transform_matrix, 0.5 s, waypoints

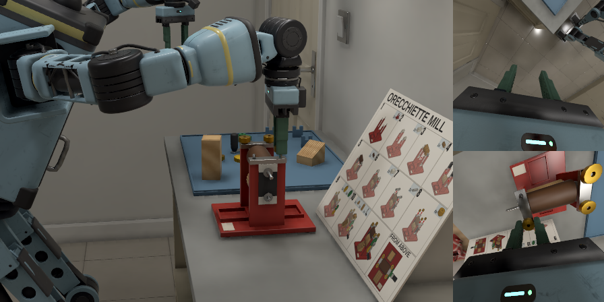R 536 -462 177, 0 0 -100, 4 100 0, 23. L 384 401 254, 0 0 -100, -89 -45 -1, 47. Base. Camera 279 -1715 543, 12 95 -28, 99 -12 -1
right matrix: -0.999 0.044 0.000 0.536 0.044 0.999 0.003 -0.462 0.001 0.003 -1.000 0.177; gripper: 0.023
left matrix: 0.447 -0.894 0.004 0.384 -0.894 -0.447 0.005 0.401 -0.002 -0.006 -1.000 0.254; gripper: 0.047
base: 0.000 0.000 0.000

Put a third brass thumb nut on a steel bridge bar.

right matrix: -0.999 0.044 -0.001 0.536 0.044 0.999 0.002 -0.462 0.001 0.002 -1.000 0.167; gripper: 0.000
